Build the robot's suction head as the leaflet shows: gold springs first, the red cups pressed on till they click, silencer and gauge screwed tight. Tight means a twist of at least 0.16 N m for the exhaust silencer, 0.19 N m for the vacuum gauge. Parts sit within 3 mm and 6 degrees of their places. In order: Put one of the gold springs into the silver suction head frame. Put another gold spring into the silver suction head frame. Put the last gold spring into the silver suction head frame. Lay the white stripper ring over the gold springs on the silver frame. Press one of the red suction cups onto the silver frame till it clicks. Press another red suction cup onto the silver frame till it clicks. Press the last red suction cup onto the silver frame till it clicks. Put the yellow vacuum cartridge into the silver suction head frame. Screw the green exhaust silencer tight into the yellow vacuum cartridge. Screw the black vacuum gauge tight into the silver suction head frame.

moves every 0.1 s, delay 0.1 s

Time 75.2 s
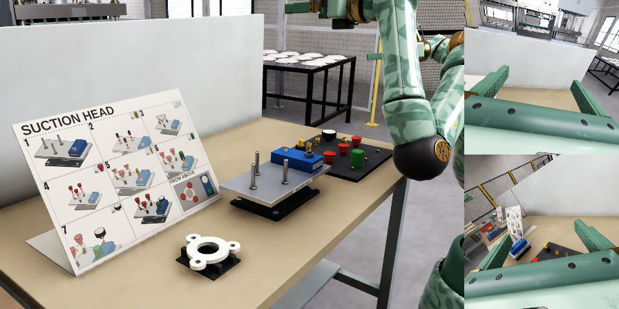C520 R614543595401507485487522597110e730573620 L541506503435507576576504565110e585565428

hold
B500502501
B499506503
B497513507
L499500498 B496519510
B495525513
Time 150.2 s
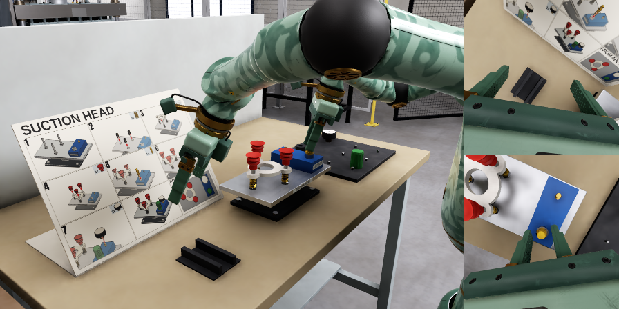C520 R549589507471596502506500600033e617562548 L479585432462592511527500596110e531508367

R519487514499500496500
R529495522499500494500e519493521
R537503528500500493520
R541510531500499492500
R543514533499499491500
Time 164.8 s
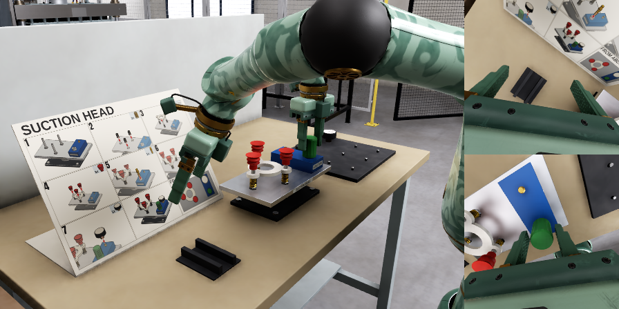C520 R550589506500600500573500568046e608540548 L479585432462592511527500596110e531508367

R501500499500445500500
R501500499500445501500
R500500500500449501500
R500500500500454500500
R500499500500467500500
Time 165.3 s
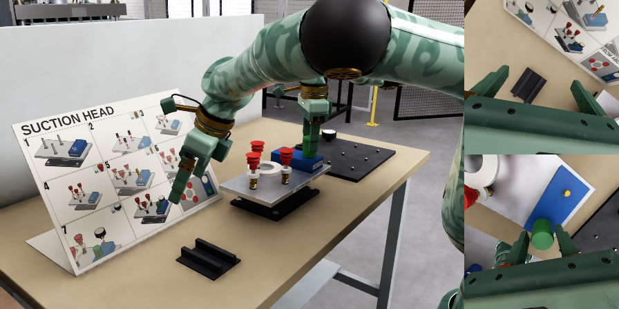C520 R549590506500600500480500598046e608549545 L479585432462592511527500596110e531508367

R501499499500485500500
hold
R500500500
R500500500500501500460
R501500500500500500460
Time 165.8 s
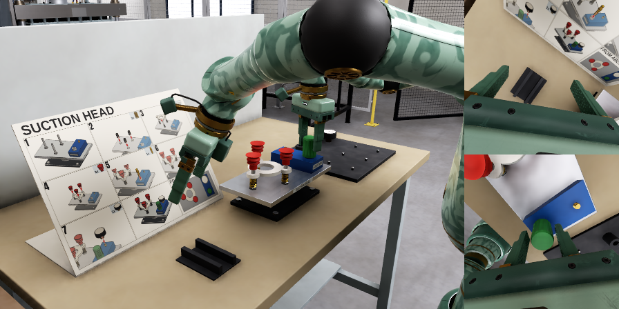C520 R549590506500600500452500588046e608551544 L479585432462592511527500596110e531508367

R501499499500500500466
hold
R501499499500505500500
R501499499500512500500
R501499499500525500500e500496502
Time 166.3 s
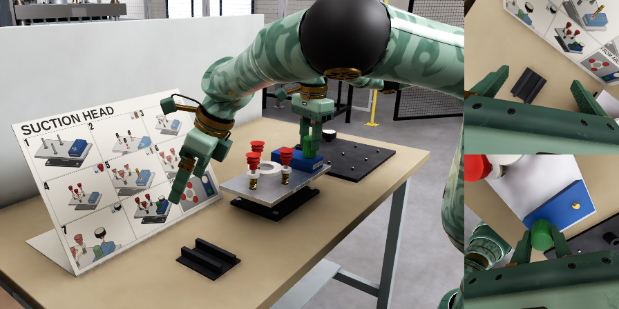C520 R549590506500600500454500589034e608551544 L479585432462592511527500596110e531508367

R501499499500542500500
R501499499500552500500
R501499499500555500500
R501499499500555500500
R501499499500555500500e499487504
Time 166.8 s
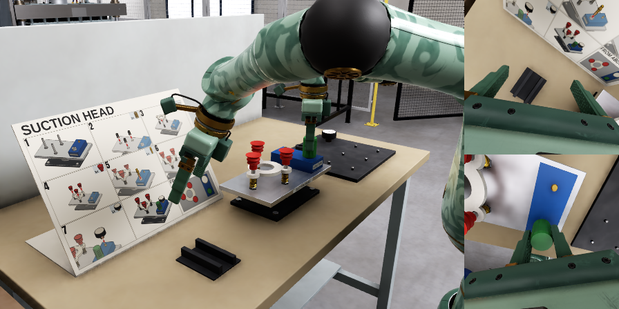C520 R549590506500600500539500592034e608543547 L479585433462592511527500596110e531508367

R501499499500555500500
R501499499500555499500
R501499499500555499500
R501499499500555500500
R501499498500555499500
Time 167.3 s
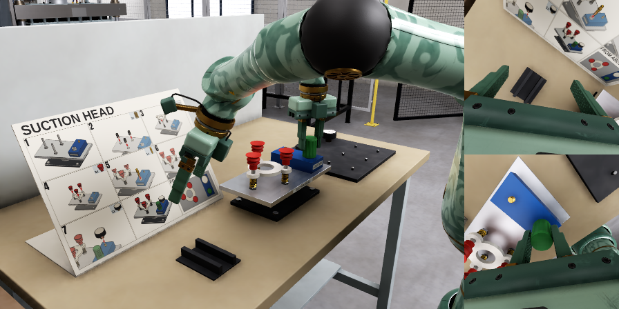C520 R549590506500600500597500523034e608537548 L479585432462592511527500596110e531508367

R501499498500555499500
R501499499500554499500
R500499499500554499500
R500499499500555499500
R500499499500555500500e499487498
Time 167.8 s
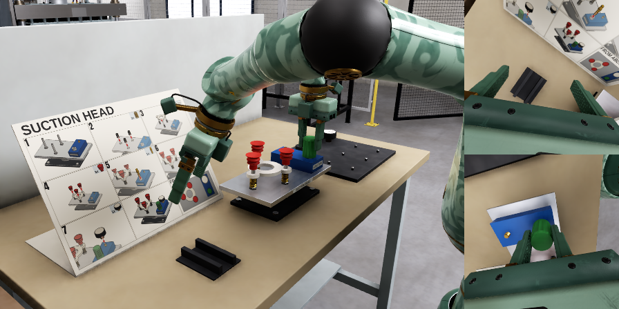C520 R550590506500600500570500428034e607528549 L479585432462592511527500596110e531508367

R500499499500555500500
R500499499499555500500
R500499499500555500500
R500499500500554500500
R500499500499554500500
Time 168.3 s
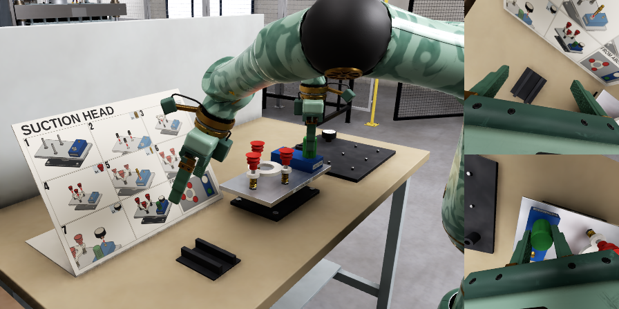C520 R550590506500600500473500404034e606519547 L479585432462592511527500596110e531508367

R500499500500555500500
R500499500500552500500
R500499501500546500500
R500499501500533500500
R500499501500515500500
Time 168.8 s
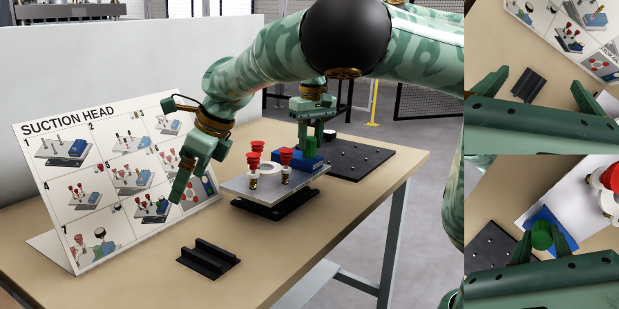C520 R549590505500600500405500469034e606511544 L479585432462592511527500596110e531508367

hold
hold
R501499501500500500514
R501499501500500500512
R501499501500499500500
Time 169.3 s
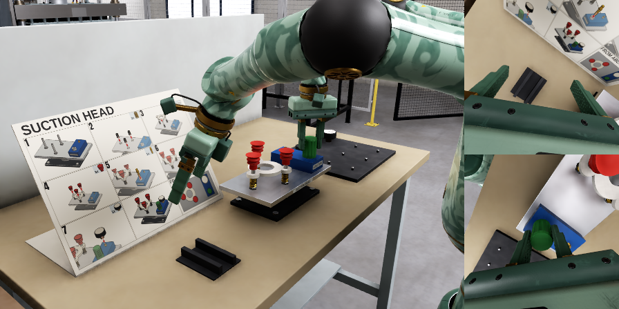C520 R549590505500600500402500482039e606509543 L479585432462592511527500596110e531508367

hold
R500500499500498500500
R500500499500492500500
R501501500500482500500
R501500500500466500500
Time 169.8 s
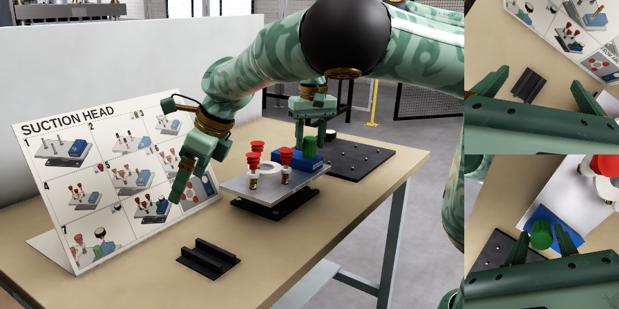C520 R549590506500600500404500473046e606511544 L479585432462592511527500596110e531508367

R500500499500452500500
R500500500500447500500
R501500500500446500500
R501499500500445500500
R500500500500445500500
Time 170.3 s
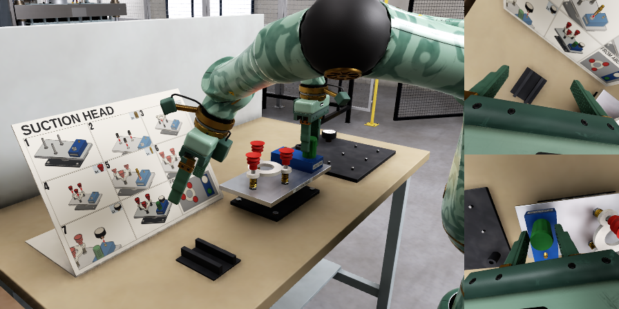C520 R550590506500600500463500407046e607520547 L479585432462592511527500596110e531508367

R500500500500446500500
R501500499500446500500
R501499499500445500500
R500499500500445500500
R500500500500446500500
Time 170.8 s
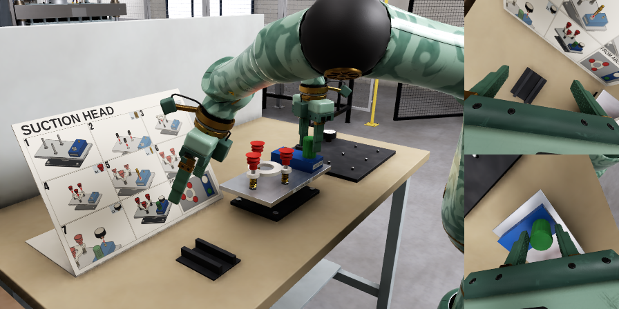C520 R550590506500600500562500421046e607529548 L479585432462592511527500596110e531508367

R500500500500446500500
R501500499500446500500
R501500499500446500500
R500499500500445501500
R500499500500445501500
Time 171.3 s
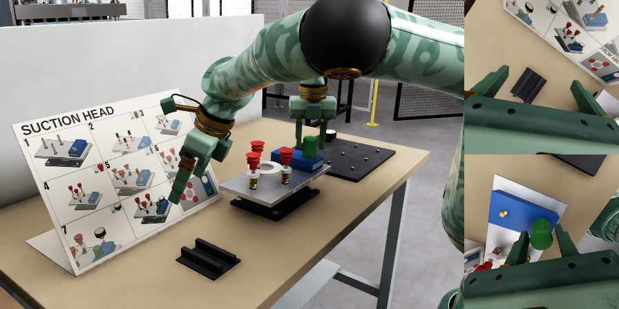C520 R550590506500600500599500513046e608537548 L479585432462592511527500596110e531508367

R501500500500446500500
R501500499500446500500
R500500499500445500500
R500500499500445500500
R500499500500446501500e501518495
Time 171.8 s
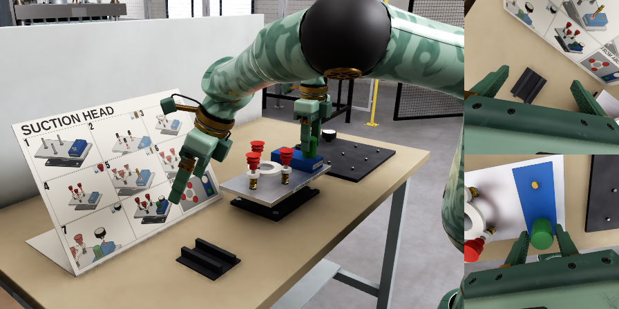C520 R549590506500600500548500587046e608543547 L479585432462592511527500596110e531508367

R500499500500447501500
R501500500500451500500
R501500500500459500500
R500500500500476500500
hold
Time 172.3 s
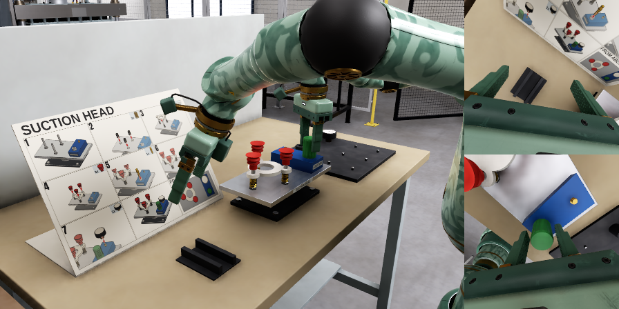C520 R550590506500600500454500589046e608551544 L479585432462592511527500596110e531508367

R501499500500499500500
R501499499500500500460
R500500500500500500460
R500500499500501500465
hold
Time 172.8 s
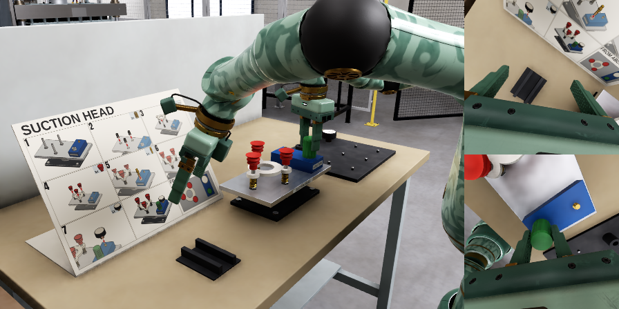C520 R549590506500600500452500587034e608551544 L479585432462592511527500596110e531508367

R501500499500501500500
R501500499500508500500
R501500499500518500500
R501500499500534500500
R501500499500548500500e500490504
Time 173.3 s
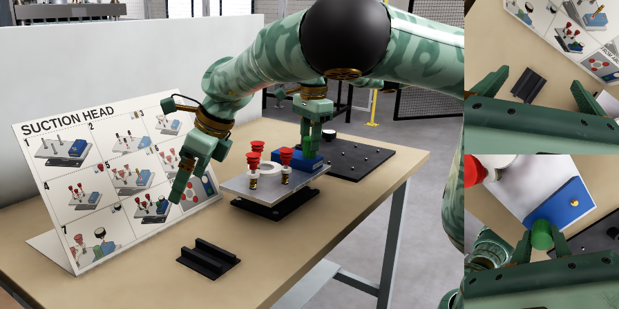C520 R549590506500600500464500593034e608550544 L479585432462592511527500596110e531508367

R501500499500553500500
R501500499500555500500
R501500499500556500500
R501500499500555500500
R501500499500555500500
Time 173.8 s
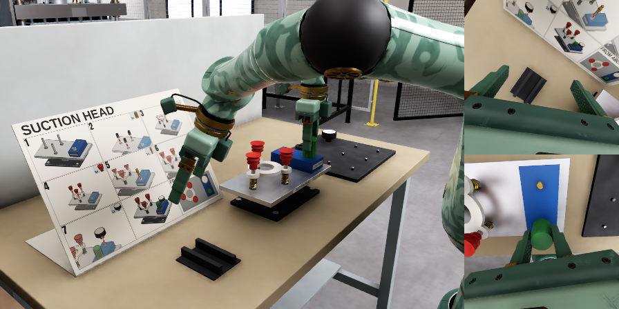C520 R549590506500600500565500576034e608541548 L479585432462592511527500596110e531508367

R501500499500555499500
R501500499500555499500
R501500499500555500500e499488501
R501500499500555499500
R501500499500554499500
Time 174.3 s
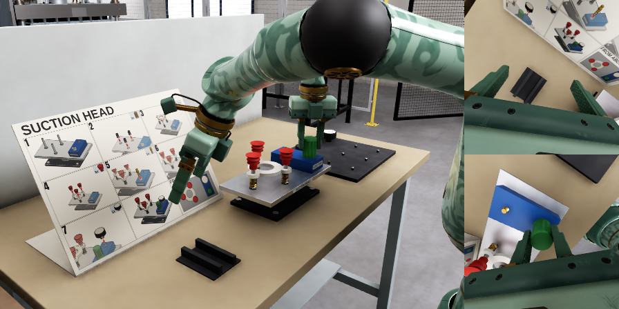C520 R549590506500600500598500482034e608533549 L479585432462592511527500596110e531508367

R501500499500554499500
R501500499500555499500
R501500499500555499500
R500500499500555500500
R500500499500555500500
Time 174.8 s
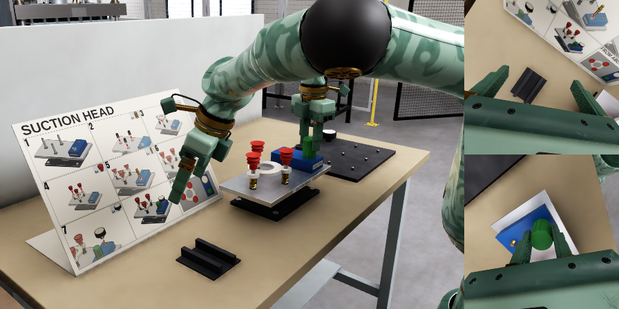C520 R549590506500600500544500410034e607526548 L479585432462592511527500596110e531508367

R500500500499554500500
R500500500499554500500
R500500500500555500500
R500500500500555500500
R500500500500554500500
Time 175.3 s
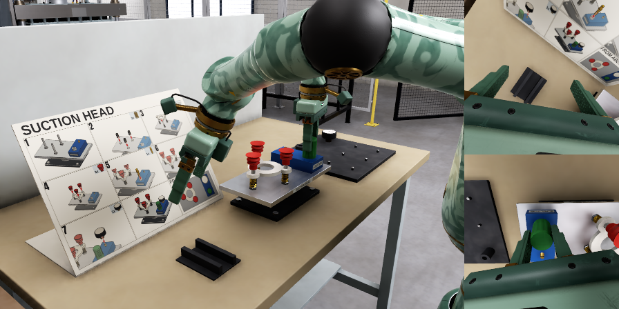C520 R549590506500600500437500423034e606515546 L479585432462592511527500596110e531508367

R500500500500549500500
R501500500500541500500
R501500500500524500500
hold
hold
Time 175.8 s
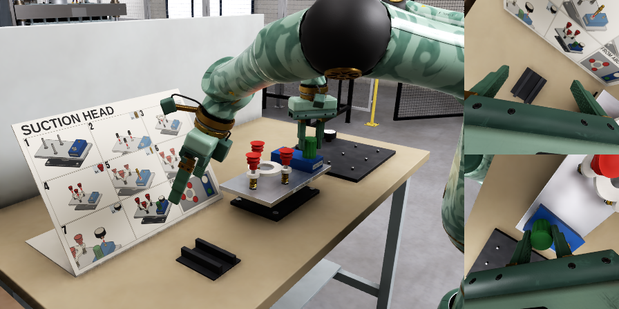C520 R549590506500600500402500481034e606509543 L479585432462592511527500596110e531508367

hold
R501499500500500500515
R501499500500500500512
hold
R500500500
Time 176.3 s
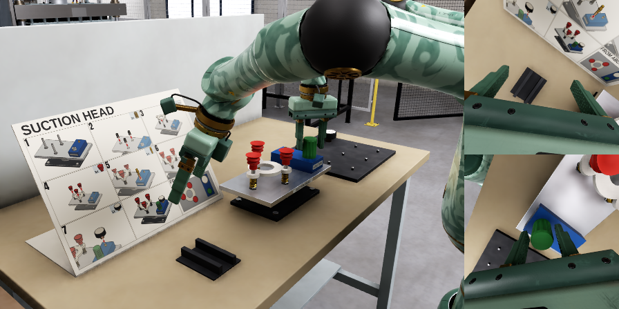C520 R550590506500600500402500482046e606509543 L479585432462592511527500596110e531508367

R500500500500495500500
R500500500500488500500
R500500500500475500500
R501500500500460500500
R501500500500451500500
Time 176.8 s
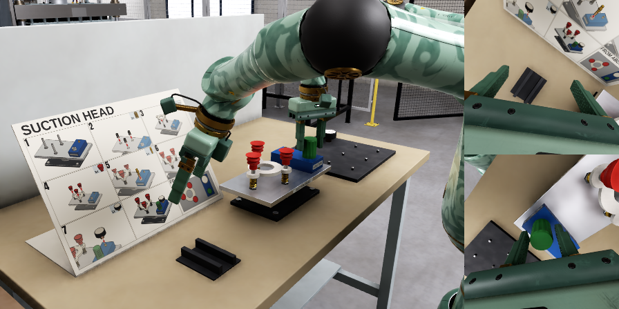C520 R549590506500600500411500455046e606511544 L479585432462592511527500596110e531508367

R500499500500449500500
R500499500500449500500
R501500500500449500500
R501500500500448500500
R500500499500448500500
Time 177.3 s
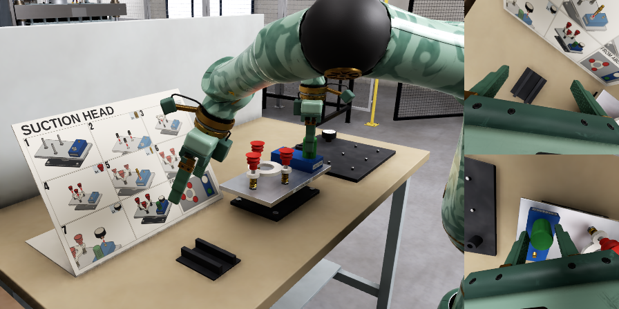C520 R550590506500600500487500401046e607520547 L479585432462592511527500596110e531508367

R500500499500448500500
R500500500500449500500
R501500500500449500500
R501500500500448500500
R501499500500448500500
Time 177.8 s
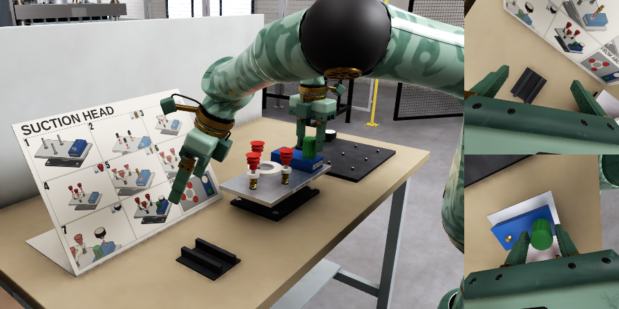C520 R550590506500600500582500442046e607530548 L479585432462592511527500596110e531508367

R500499500500449500500
R500500499500449501500
R501500499500448501500
R501500500500451500500
R500500500500456500500
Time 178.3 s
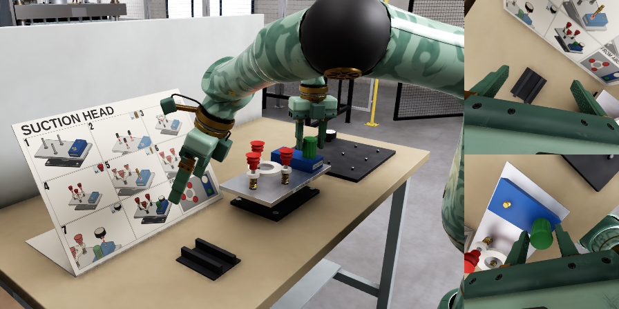C520 R550590506500600500597500526046e608536548 L479585432462592511527500596110e531508367

R500500499500469500500
R500499499500486500500
R501499500
hold
R501500500500501500460
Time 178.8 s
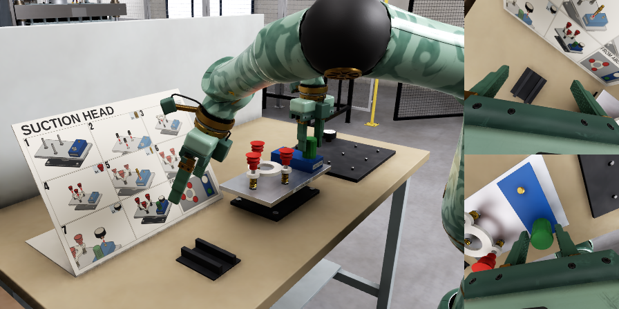C520 R550590506500600500580500559046e608540548 L479585432462592511527500596110e531508367

R500500500500500500460
R500500500500500500490
R500500500500500500490
R500500500500505500490
R500500500500512500500
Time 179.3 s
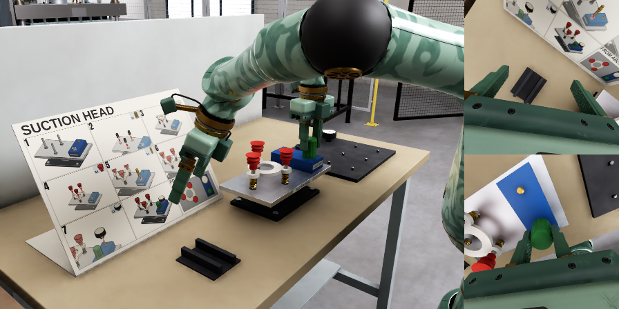C520 R550590506500600500582500557033e608540548 L479585432462592511527500596110e531508367

R500500500500525500500
R500500500500540500500
R500500500501550500500e500489502
R500500500501553500500
R501500500500553500500
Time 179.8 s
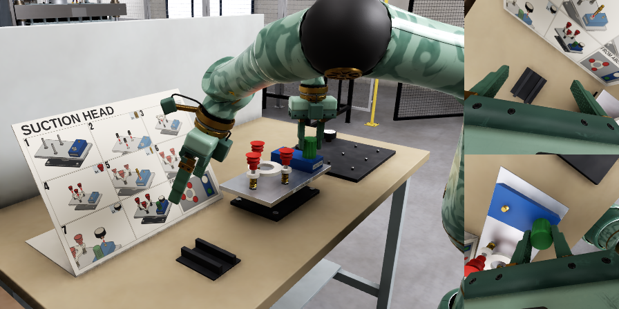C520 R549590506500600500599500486033e608534548 L479585432462592511527500596110e531508367

R501500500500553500500
R501500500501552499500
R501500500500552499500
R501500500500553500500
R501500500500553499500
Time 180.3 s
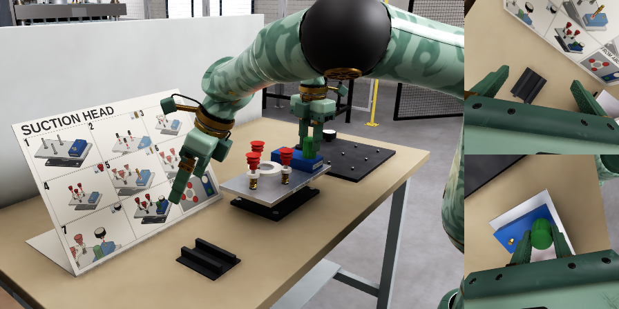C520 R549590506500600500550500413033e607527549 L479585432462592511527500596110e531508367

R501500500500552499500
R501500500500552499500
R501500500500550499500
R501499500500545499500
R501499500500538499500
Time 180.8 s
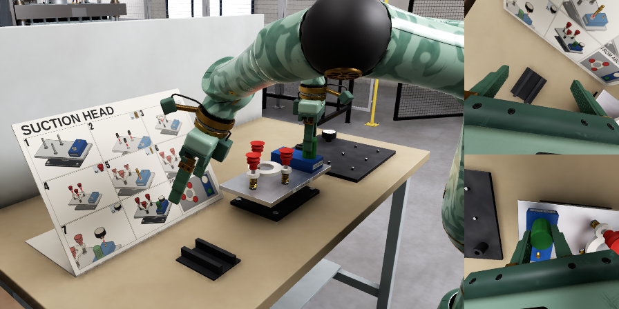C520 R549590506500600500457500410033e607519547 L479585432462592511527500596110e531508367

R501499500500530499500
R501499500500526500500
R501499500500525500500
R501499500500524500500
R501499500500526500500
